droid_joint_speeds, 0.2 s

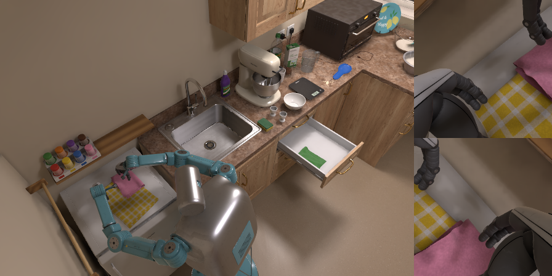R joints 92 4 -61 62 36 -83 54, 702 -21 920, 3 6 -100, 100 -7 2, 62, tips 15 9 125, 21 85 125, 4 85 125. L joints 86 18 -49 63 48 -73 19, 728 134 911, 1 -8 -100, -97 24 -3, 61, tips 15 -9 125, 21 -85 125, 4 -85 125. Torso joints 187. Base. Camera -341 528 2399, 39 -53 -75, -85 -53 -6

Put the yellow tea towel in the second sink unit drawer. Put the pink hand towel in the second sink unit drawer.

[-0.11, 0.01, -0.10, -0.08, -0.03, 0.20, 0.03, 0.36, 0.000, 0.000, 0.000, 0.000, 0.000, 0.000, 0.000, 0.000, 0.000, -0.12, -0.03, -0.02, -0.09, -0.06, 0.17, -0.04, 0.36, 0.000, 0.000, 0.000, 0.000, 0.000, 0.000, 0.000, 0.000, 0.000, 0.000, 0.000, 0.000, 0.00]
